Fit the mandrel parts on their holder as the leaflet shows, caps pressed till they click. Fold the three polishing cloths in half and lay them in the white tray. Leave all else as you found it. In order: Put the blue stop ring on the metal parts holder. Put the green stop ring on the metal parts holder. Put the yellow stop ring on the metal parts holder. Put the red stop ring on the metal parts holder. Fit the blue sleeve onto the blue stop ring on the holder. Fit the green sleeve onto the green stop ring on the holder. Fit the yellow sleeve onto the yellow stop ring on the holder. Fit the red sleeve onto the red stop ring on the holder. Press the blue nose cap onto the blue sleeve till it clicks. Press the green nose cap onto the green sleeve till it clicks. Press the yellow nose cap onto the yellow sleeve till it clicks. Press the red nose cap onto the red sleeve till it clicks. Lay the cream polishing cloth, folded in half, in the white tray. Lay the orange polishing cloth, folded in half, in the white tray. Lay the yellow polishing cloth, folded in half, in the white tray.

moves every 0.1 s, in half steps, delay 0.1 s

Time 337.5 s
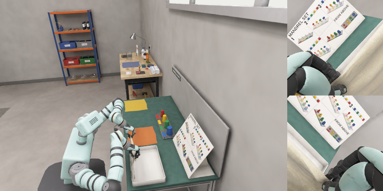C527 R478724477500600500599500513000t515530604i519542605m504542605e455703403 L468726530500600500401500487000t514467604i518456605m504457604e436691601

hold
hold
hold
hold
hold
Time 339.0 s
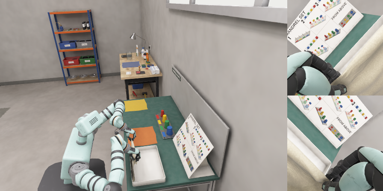C527 R480731478502600501599498513000t515530604i519542605m504542605e456707402 L469734530502600501401502487000t514467604i518456605m504457604e438696601

R520524502500500494500 L522522505500500494500
R520524504500500494500 L522524505500500494500
R522522505500500494500 L524524504502500494500
R523522506502500494500 L524524504502500494500
R522524505502500494500 L524524504500500494500e512540502
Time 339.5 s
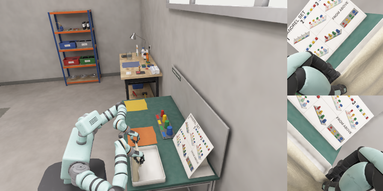C527 R486739478507600501599493513000t515530604i519542605m504542605e458715403 L477741531507600501401507488000t514467604i518456605m504457604e441703602

R522524503500500494500 L522522503500500494500e512542502
R522522503500500494500 L522522505500500494500
R522522505502500494500 L523522506500500494500
R522524505502500494500 L523524506502500494500
R522524505500500494500 L522524503502500494500
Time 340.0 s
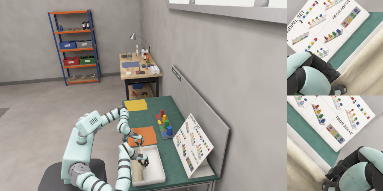C527 R494746479512599502598488513000t515530604i519542605m504542605e460724403 L484748532512599501402512488000t514467604i518456605m504457604e443712602

R522524505500500494500 L522524503500500494500
R522522503502500494500 L524524504500500494500
R522522503502500494500 L523524506500500494500
R522524505501500492500 L522522505500500494500
R522524505 L522522503502500494500
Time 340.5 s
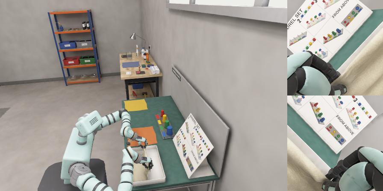C527 R501753480516599503598483513000t515530604i519542605m504542605e460732404 L492756533517599502402517488000t514467604i518456605m504457604e445720602

R522522505502500494500 L524524504502500494500
R522522503502500494500e498538508 L524524504500500494500
R522524503500500494500e498536508 L522524503500500494500
R522524505501500492500 L522522503500500494500
R522524505 L523522506500500494500
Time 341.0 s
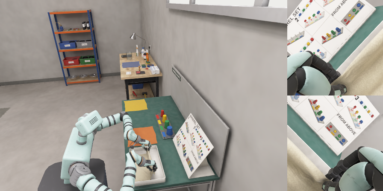C527 R508761481521598503597478513000t515530604i519542605m504542605e460740405 L499763534522598503403522488000t514467604i518456605m504457604e445727602

R522522505502500494500 L523524506500500494500
R522522505502500494500 L524524504500500494500
R522522503500500494500 L522522503502500494500
R520520502500500494500 L518518504502500494500
R516516503502500494500 L516516503499500496500
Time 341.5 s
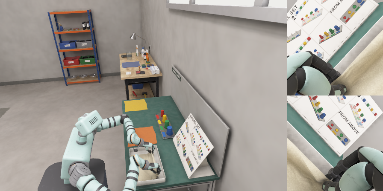C527 R515768482526596504596473513000t515530604i519542605m504542605e460746407 L506770535527596504404527488000t514467604i518456605m504457604e446734601

R511512504501500496500 L512512502499500496500
R506506502 L508508502
R502502501501500498500
hold
hold
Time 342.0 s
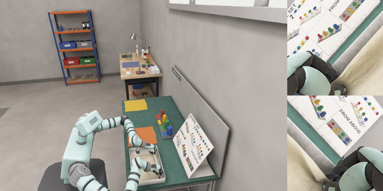C527 R518772483529596504595471513000t515530604i519542605m504542605e459749407 L510774535529596504405530488000t514467604i518456605m504457604e445736600

hold
Rt500513495i498491496m499496498 Lt500488496i499508497m500503499
R494496500t499505498i499500499m499503499 L496498499t500497498i499500499m500496500
R492498499t498496500i499511500m499511500 L494498500t499507500i499491500m500489501
Rt498492501i500516501m500514500 L494498500t499511501i499488501m500487501
R494498500t498490501i499515500m500512501 Lt499512501i500487500
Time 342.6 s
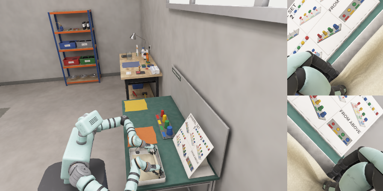C527 R517772483529595504595470513006t514529604i518546605m503548605e459749407 L509774535529596504405530488005t513469603i518452605m503450605e445737600

R494498500t499494501i499508500 L496498499t500507501i500493500m500495500
R494498500i499502499m500502500 L494498500i500498500
R494498500 L494498500
Ri500499500
Lt500499500
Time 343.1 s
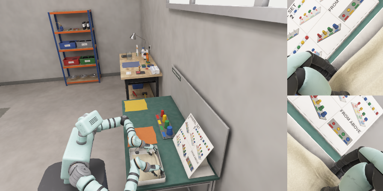C527 R516772483529595505595470513023t512522605i518557605m503557605e459749407 L508774535529596504405530488023t513479605i518443605m503443605e445737601

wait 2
R496492501499500502500 L496492501499500502500
R496488501499500504500 L496488501499500504500
R496484501498500506500 L496482501500500506500
R494480500498500508500 L495478503499500508500
R494476500499500510500 L495474503499500510500
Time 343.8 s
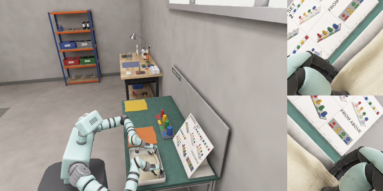C527 R516771483527596504595473513023t512522605i518556605m503557605e460748407 L508773535526596503404527488022t513478605i518444605m503443605e445735601

R494474500498500512500 L495472503499500510500
R493474502499500510500 L495474503499498510500
R493478502499500508500 L496476501497500510500
R496482501498500508500 L496482501498500508500
R496488501498500506500 L497486501
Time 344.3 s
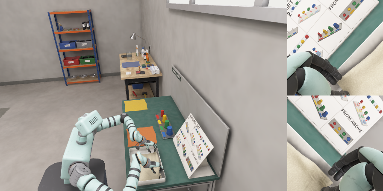C527 R514765483518598503598482513023t512522605i518556605m503557605e462743409 L507767536517598502402517487022t513478605i518444605m503443605e446730601

R497492501 L497490501501500503500
hold
L498498499500500500500
L498498499
hold
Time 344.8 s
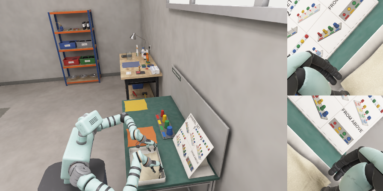C527 R514764483515599502598485513023t512522605i518556605m503557605e462742409 L507765536515599502402515487022t513478605i518444605m503443605e446729600

hold
R494498498t500495500i500505500m500505500 L494498500t500506500i500495500m500495500
R492502498499500502500t500490500i500511500m500511500 L492500499499500502500t500511500i500489500m500489500
R488504498499500504500t500485500i500516500m500515500 L489502501t500516500i500484500m500485500
R486506498499500504500t500486500i500514500m500514500 L487504500499500504500t500514500i500486500m500487500
R484506497499500504500 L485506501498500506500
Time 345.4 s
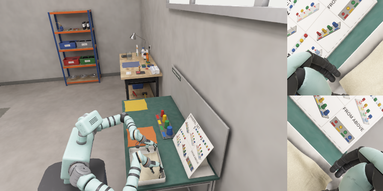C527 R513765482513599502598486513040t512514605i518566605m503566605e462742409 L506766536514599502402514487040t513487605i518434606m503434605e446729601

R482508496501500504500m500504500 L485508501500500506500m500496500
R482510496500500506500 L484508499501500504500
R482510496498500506500 L484506499499500504500
R483508494498500506500 L483506501498500506500
R480508496 L483508501500500506500
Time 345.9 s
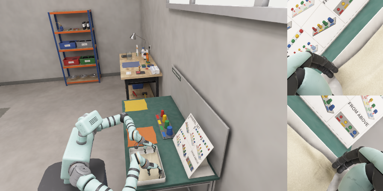C527 R509768481509600501599491513058t512504605i518574605m503575605e461742407 L502769536509600501401509487058t513496605i518426606m503426605e445730602

R480510496500500506500 L485508499500500506500
R482510496500500506500 L485508499498500506500
R486512498499500504500 L487512500499500504500
R490514499 L491514501
R494514498499500502500 L494512500
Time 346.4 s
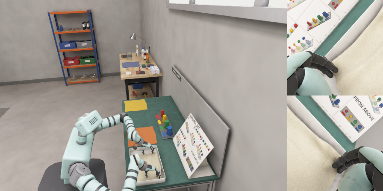C527 R504772480504600501599496513058t512504605i518574605m503575605e460743405 L498772536504600501401504487058t513496605i518425606m503426605e445731602

R496512499 L496510499
R497510501 L498508499
R497506501 L497504501
L497500501
hold
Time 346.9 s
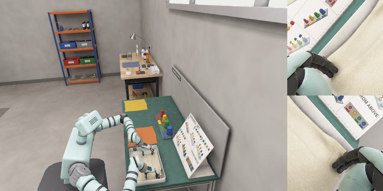C527 R504776480503600500599497513058t512504605i518574605m503575605e459745405 L498776536504600501401504487058t513496605i518425606m503426605e445733602

hold
R498498499 L498500499
R498502499 L498504499
R497504501 L497506501
R497504501 L497506501
Rt501503500i500497500m500498500 L499508502
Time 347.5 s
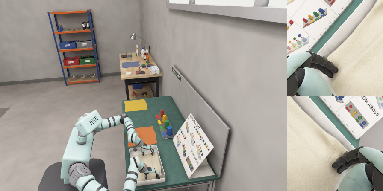C527 R504777480503600500599496513058t512504605i518574605m503575605e459746405 L498777536504600500401504487058t513496605i518425606m503426605e445733602

R500504500t501509500i500493500m500496500
R500506500t501513500i500490500m500494500 L500506500500500500500
Rt501511500i500493500 Lt499500500
R502506501t501509500
Rt501507500m500498500 L498508499
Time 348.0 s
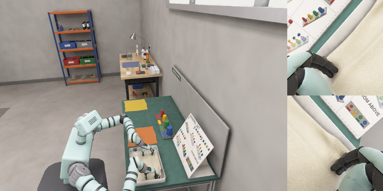C527 R503777480503600500599497513049t512506605i518566605m503569605e459746405 L498777536503600500401503487058t513496605i518425606m503426605e445734602

Rt501506500i500501500
Rt501505500
Rt501504500i500502500
hold
Rt501504500m500501500
R502504501t501512499i500496499m500498499 L499506502t500494500i500505500m500506500
R504504501t502524497i500488498m500494499 L503506503t500489500i500510500m500511500
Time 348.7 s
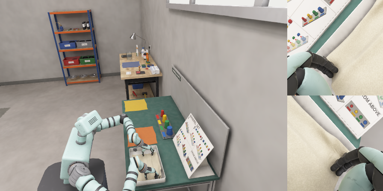C527 R504777480502600500599498513050t512505605i518567605m503568605e459746405 L497777535503600500401503487058t513496604i518426606m503426605e445734602

R506504500t503536493i499481496m500490498 L506506502t500488500i500511500m500512500
R510504501t504538490i499482495m500489497 L508506502t500499500i500511500m500512500
R510504503t503531489i499484495m500488497 L510506503i500512500m500512500
R508500502t502516493i500488496m500488498 L510504503t500490500i500504499m500501499
R506500502i500488497 L506504502t501473498i500510497m500504498
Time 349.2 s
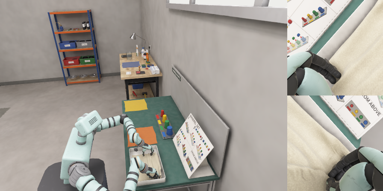C527 R505778480503600500599497513003t514536599i517549602m503554602e459747406 L499777536503600500401503487046t513500604i518441606m503442606e445734602

R506502502t502514494i500487496m501493499 L504504501t502460493i499517494m500507497
R506504500t502516493i500486495m501493499 L508504502t503459491i499517494m500509497
R508506501t502515494i500487495 L510506503t503467489i499515494m500510497
R508506501t501511496i500490497m500495499 L508502501t502482493i500512496m500510498
R508508501t500506499i500496499m500497500 L508502501m500509498
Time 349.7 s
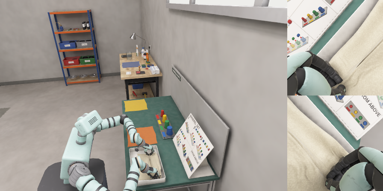C527 R507778480503600500599497513000t514539599i518543602m504547602e459747406 L501777536503600500401503487003t514468600i517454601m503450602e445734601

R504504501t501498502i500500501 L506504502t502482492i500514495m501508498
Rt501496502i500501501m500502502 L506504502t501483493i498512495m501507498
R502506501t501495503i500501502 L508506502t500488496i499509497m501505499
Rt501494503i500502502 Lt501494499i502506500m500503501
Rt501493503m499503502 Lt500496500i503504500m500501501
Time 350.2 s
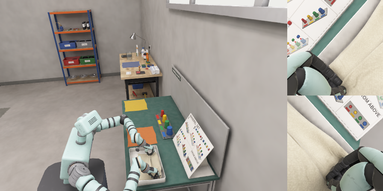C527 R508777480504600501599496513000t512537601i518543603m504545603e460747407 L502777536504600500401504487001t514470602i516456603m504456603e445735601

Rm499501501 Lt500498500i501503500
Ri500503501 Lt499499500i500502500m500501501
Rt501492502i500505501m500503501 L501506503t499500500i500500501m500499501
R500504500t501487503i500511502m500508502 L499504502t499505501i500492501m499492501
R500500500t501482503i500517502m500515502 L499500502t499510501i500483501m499485501
R498496499t500481503i500517501m500515501 L501494503t499512502i500480501m500482501
